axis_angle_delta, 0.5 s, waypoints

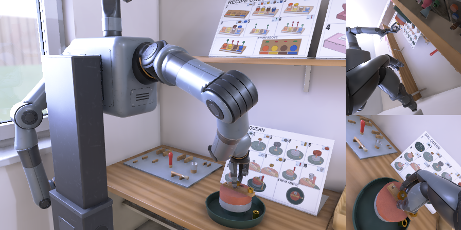R 338 -329 130, 0 0 -100, 95 32 0, 28, tips 16 25 123, 26 70 125, 6 69 124, -13 40 64. L 91 266 114, 88 34 32, -28 93 -22, 96, tips 17 13 122, 29 -106 123, 6 -107 125, -18 -107 121. Base. Camera -547 -792 614, 73 64 -23, 66 -75 0

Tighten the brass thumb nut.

right position: 0.0 0.0 -0.1; rotation: 0.99 0.00 -0.17 0.2; gripper: 1.8; thumb: 0.1 0.5 0.0; index: -0.1 -0.7 0.0; middle: 0.0 -0.4 0.1; ring: 0.0 0.0 0.2
left position: -0.1 0.0 0.0; index: 0.0 0.0 0.0; middle: 0.0 0.0 0.0
base: 0.0 0.0 0.0
